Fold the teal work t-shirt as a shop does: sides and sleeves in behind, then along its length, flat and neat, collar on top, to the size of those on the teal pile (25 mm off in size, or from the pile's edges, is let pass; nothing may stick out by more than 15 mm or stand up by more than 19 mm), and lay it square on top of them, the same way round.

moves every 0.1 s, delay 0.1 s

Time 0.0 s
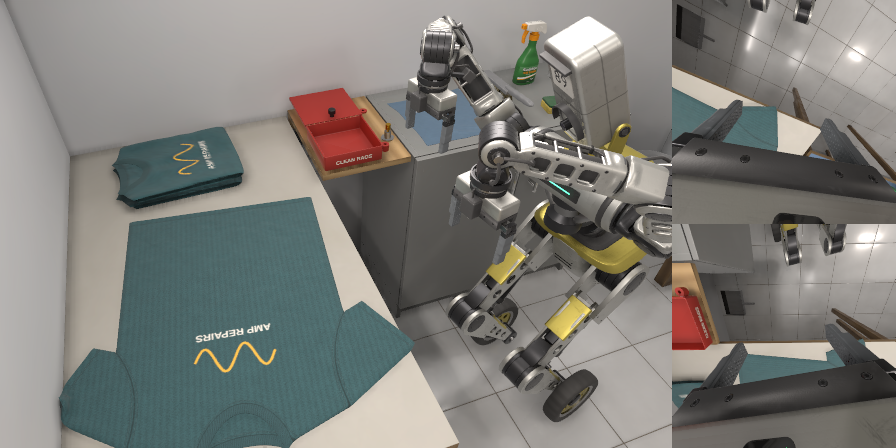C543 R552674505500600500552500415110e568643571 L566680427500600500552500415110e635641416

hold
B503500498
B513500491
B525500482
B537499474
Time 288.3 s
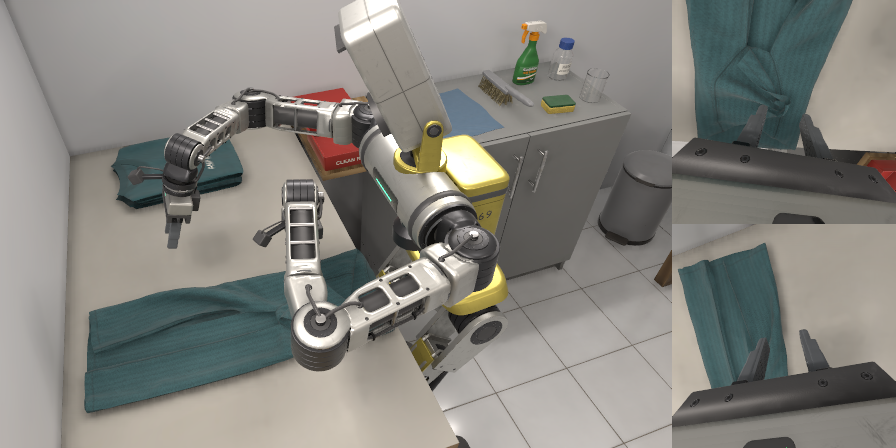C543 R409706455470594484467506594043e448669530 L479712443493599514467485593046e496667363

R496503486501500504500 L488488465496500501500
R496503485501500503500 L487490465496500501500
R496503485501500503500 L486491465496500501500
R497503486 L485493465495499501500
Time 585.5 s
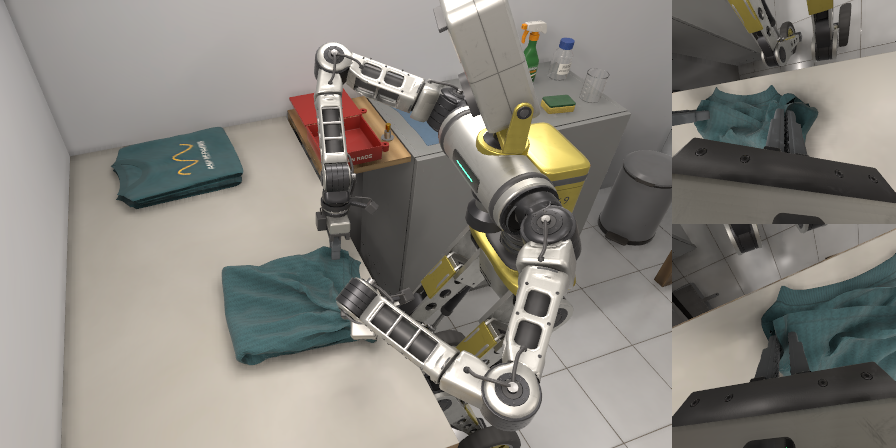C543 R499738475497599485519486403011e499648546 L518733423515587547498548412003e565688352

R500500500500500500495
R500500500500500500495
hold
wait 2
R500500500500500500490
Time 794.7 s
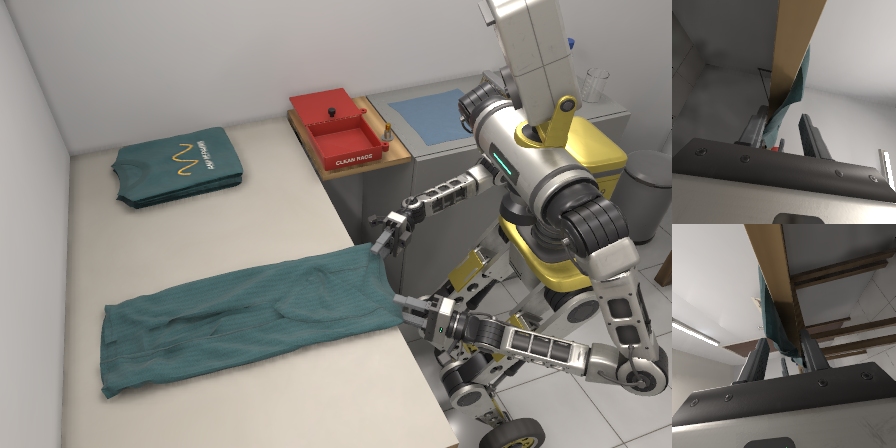C543 R523744477446500416500600500036e617731555 L532743440408500539500400500036e646726388

R504496501500500500494 L501496503500500500494
R503496500 L501496502
R501496499 L501496501
R500497499 L500497501
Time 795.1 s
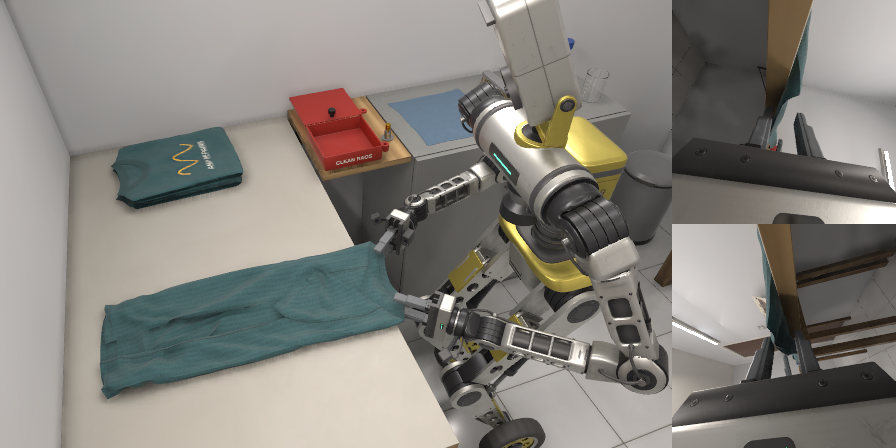C543 R525742477446500416500600500029e618730556 L533742442408500539500400500030e647726389

R500499500
L500500500
hold
hold
R503500501 L499499500
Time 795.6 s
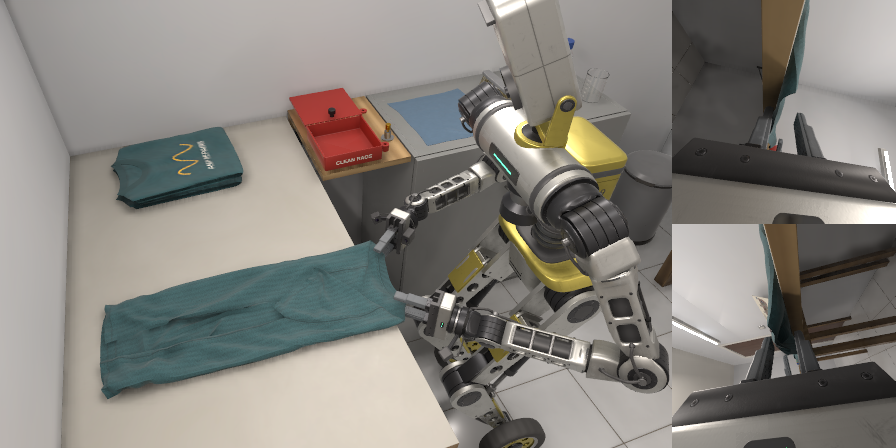C543 R525741477446500416500600500029e618730557 L533741442408500539500400500030e647726389

R506500502500500500496 L498499499500500500495
R507500502 L497500499
R506501502500500500494 L497501499500500500495
R504501502 L498501499
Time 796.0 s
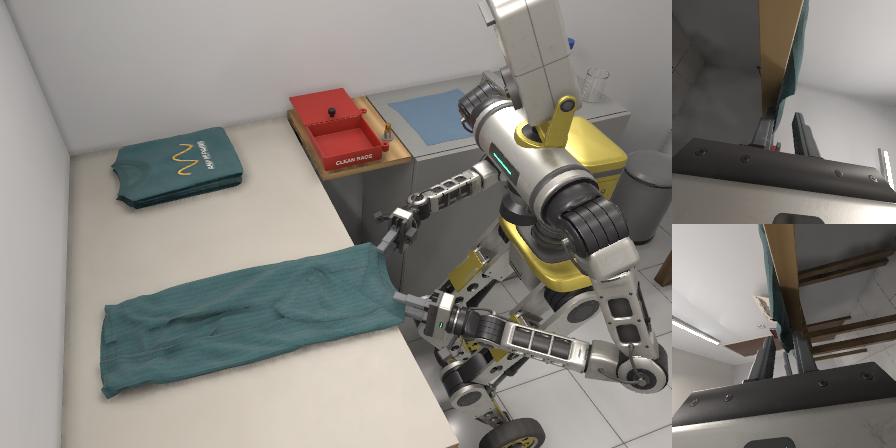C543 R527741478446500416500600500020e621728556 L532741442408500539500400500020e646727389

R503502502500500500496 L498502499
R502502501
L499501500
R501500500
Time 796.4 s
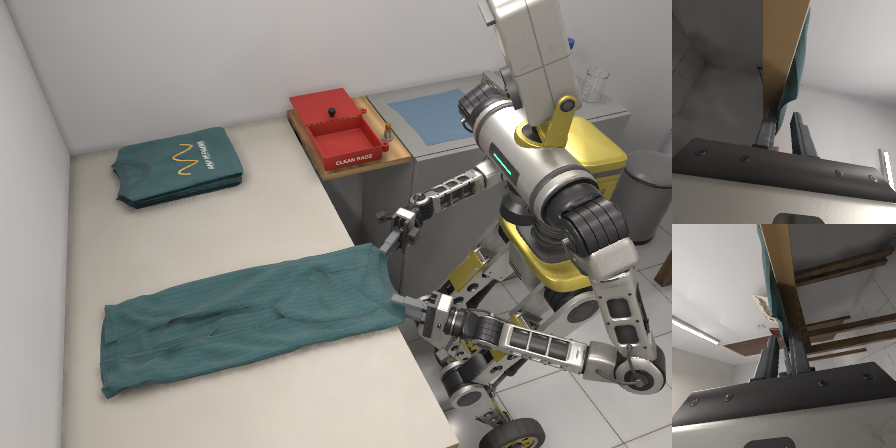C543 R529742478446500416500600500016e622728556 L531742441408500539500400500020e645727389

hold
hold
hold
R498501500499500504500
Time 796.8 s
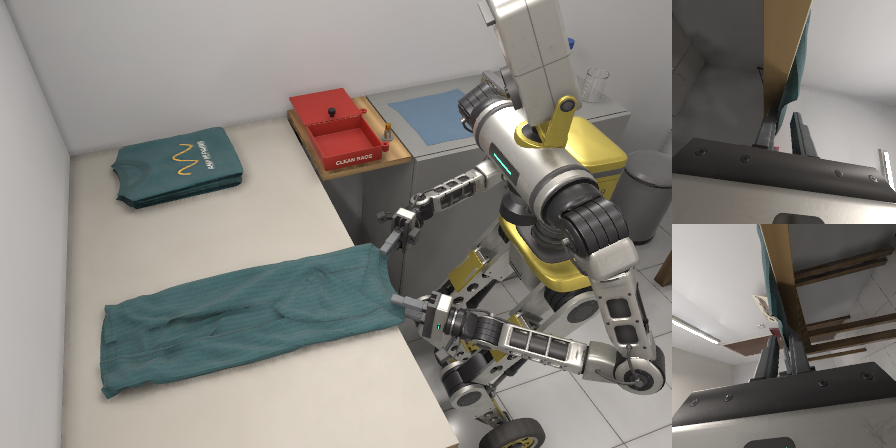C543 R529742478446500416500600500016e622728556 L531742441408500539500400500020e645727389

R496501500498500507500
R494501499497500508500
R493500499497500509500
R492500499498500507500
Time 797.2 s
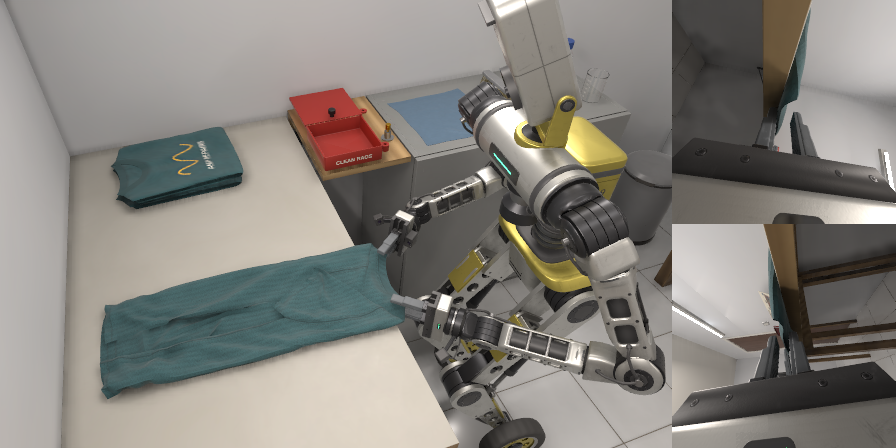C543 R526743478446490416488599496016e622731549 L531742441408500539500400500020e645727389

R490500498499500505500
R490500497
R491500497
R492500497500500498500
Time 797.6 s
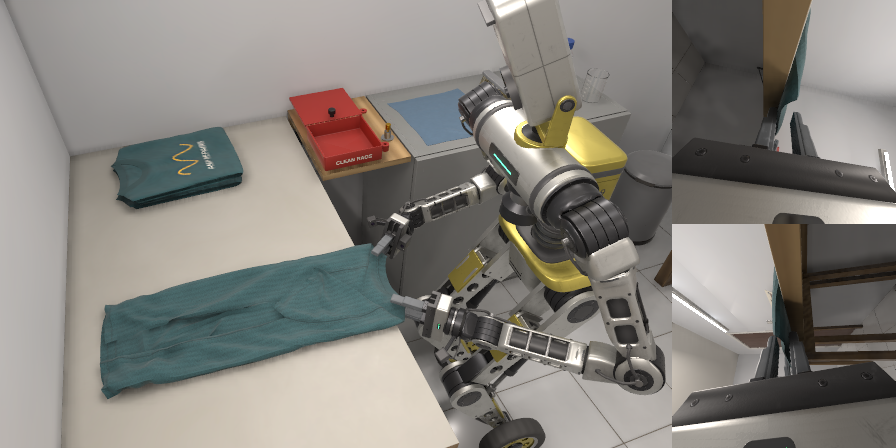C543 R522742477447487416483599495016e618733546 L531742441408500539500400500020e645727389

R493499497501500496500
R494499497502500495500
R496499497502500495500
R499499499501500496500
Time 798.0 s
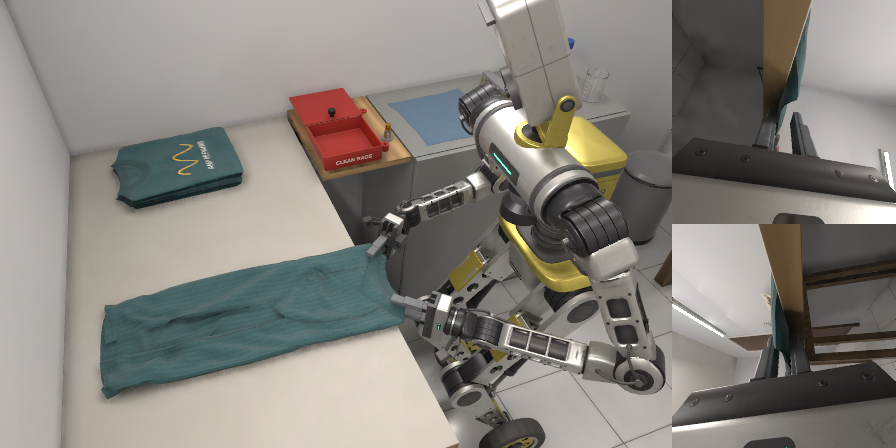C543 R519742476446492416490599497016e614734550 L531742441408500539500400500020e645727389

R500500500
hold
hold
R500501500501500498494 L500502500500500500489
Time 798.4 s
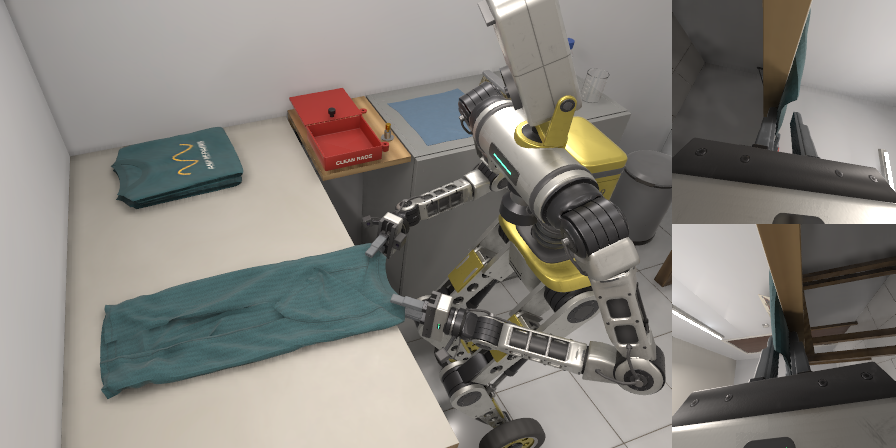C543 R519742476446493416492600497016e614733551 L531742441408500539500400500020e645727389

R500503500501500497484 L500503500500500500480
R500503500501500496500 L500503500
R500502500501500496500 L500503500
R500501500501500497500
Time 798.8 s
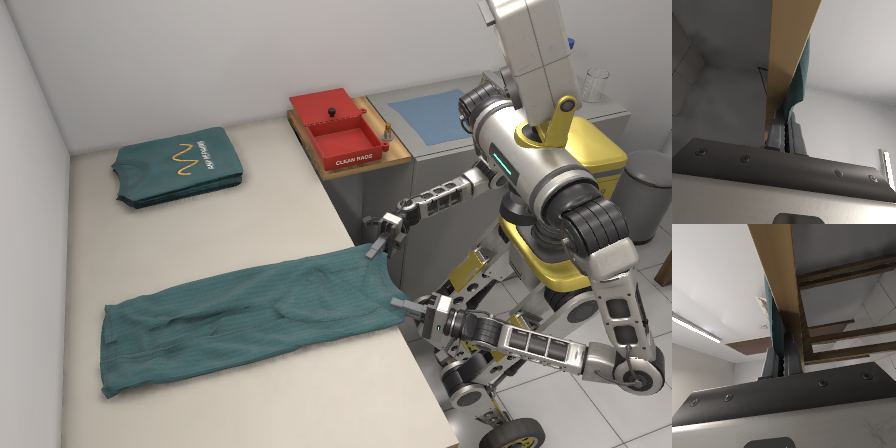C543 R519743476446498416497600499003e613733554 L531743441408500539500400500003e645727389

R501501500501500497500
R502500501 L502500500
R504500501 L504500501
R507500502 L506500502
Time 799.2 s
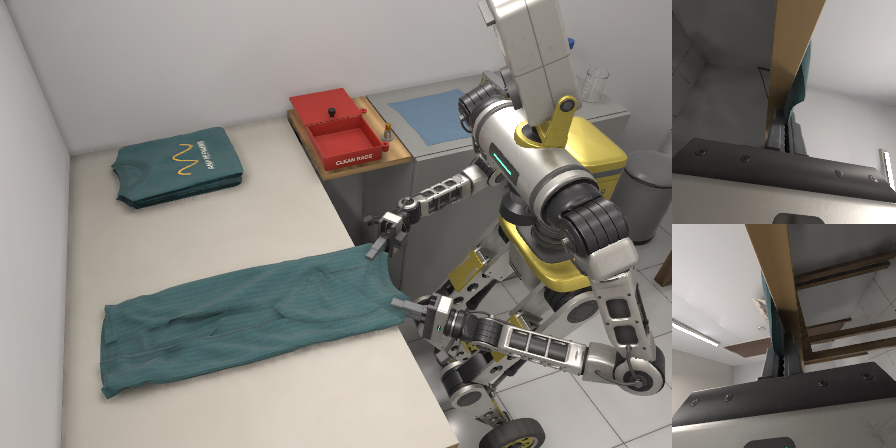C543 R520743476446500416500600500003e613732556 L532743441408500539500400500003e646727389

R509500503 L509500503
R511500504 L511500504
R512500504 L512500504
R512500504 L512500504
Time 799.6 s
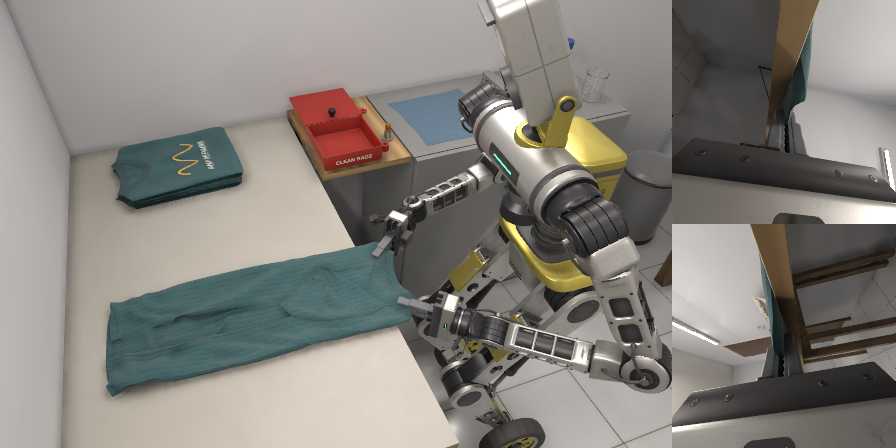C543 R525743477446500416500600500003e618730556 L536743443408500539500400500003e649725389

R511500503 L511500504
R510500503 L510500503
R508500502e509496497 L508500502
R505500502e506498497 L505500501
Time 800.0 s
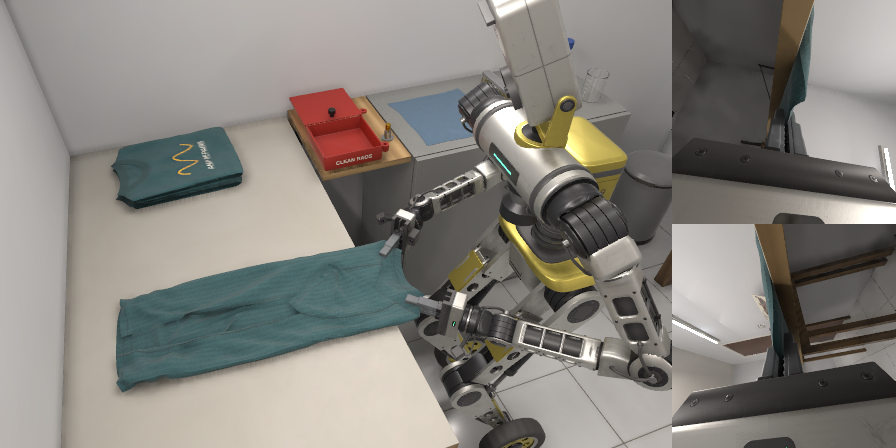C543 R529743479446500416500600500003e623728556 L541743444408500539500400500003e652723389

R503500501 L503500501
hold
hold
hold
R500498500499500502513 L500498500499500503513
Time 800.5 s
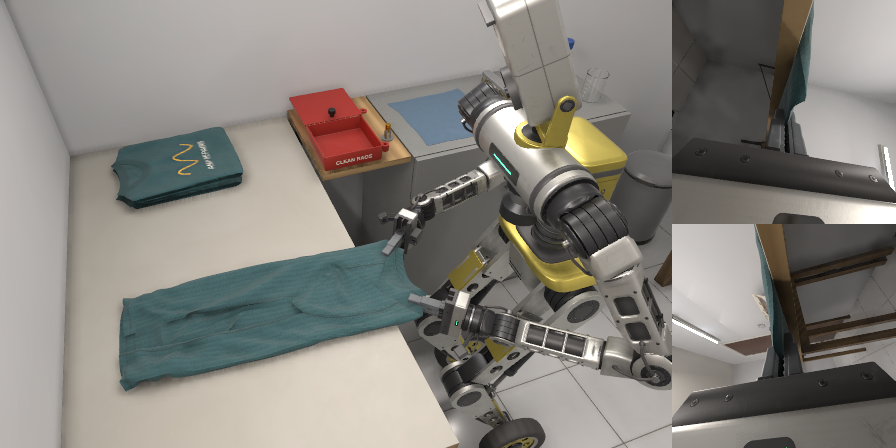C543 R530743479446500416500600500003e623727555 L542743444408500539500400500003e653723389

R500495500498500505527 L500495500498500506527
R499495500498500507500 L500494500498500506500e493499493
R499495500498500507500 L499494500498500506500e492500492
R498497499498500506500 L497497499498500507500e490501492
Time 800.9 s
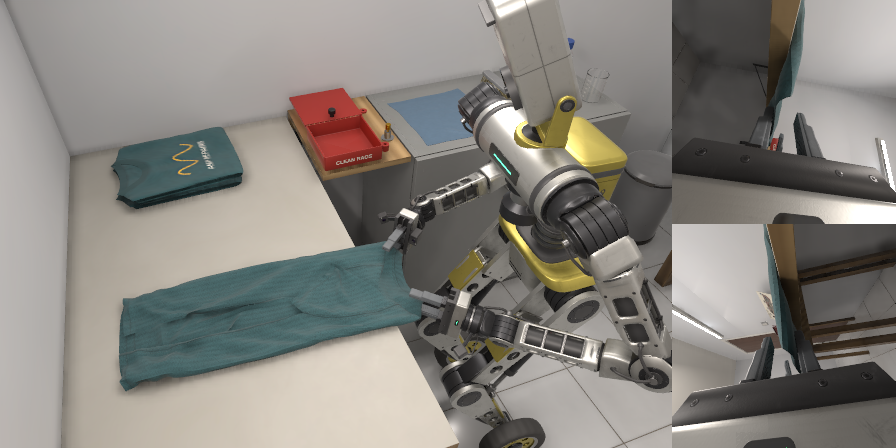C543 R530741479446493416492600497030e625728551 L542741444408494539508400503030e650723386

R497499498498500506500 L495499499498500506500
R496500497499500505500 L493500498499500504500
R495500496 L491501497499500503500
R494500495500500501500 L490500497
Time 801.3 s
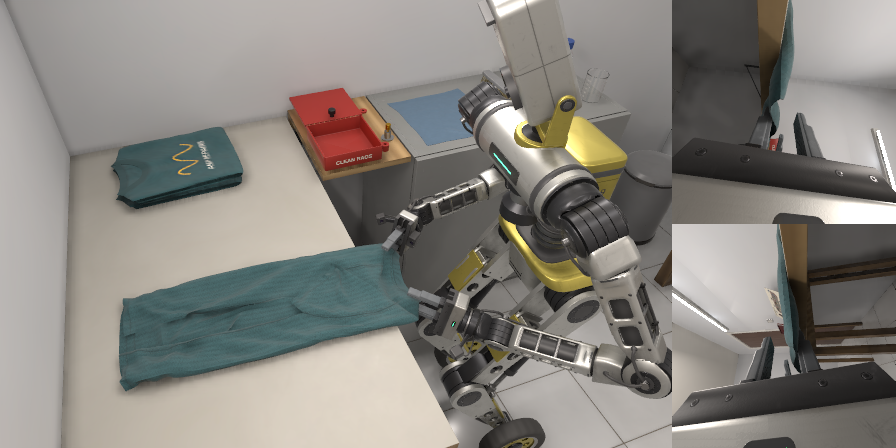C543 R528741478447487416484599495030e623730547 L539741444409487539516401505030e646724385

R493500495 L490500497
R493500495500500499500 L490500498501500499500
R494500495500500498500 L489500498501500498500
R495500495501500496500 L490500497501500496500
